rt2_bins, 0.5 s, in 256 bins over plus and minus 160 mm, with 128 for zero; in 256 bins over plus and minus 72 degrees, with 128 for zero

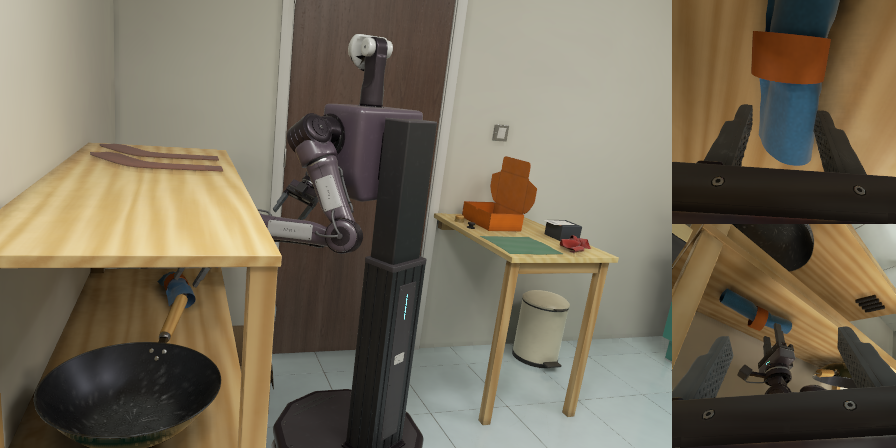R 305 86 967, -3 71 -70, -92 -30 -27, 88. L 273 484 820, 23 42 -88, -25 -84 -47, 52. Base. Camera -1060 1256 1409, 67 -70 -25, -70 -71 9

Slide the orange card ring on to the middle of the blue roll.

0 128 128 128 128 128 128 50 85 130 150 136 131 130 135 128 128 128
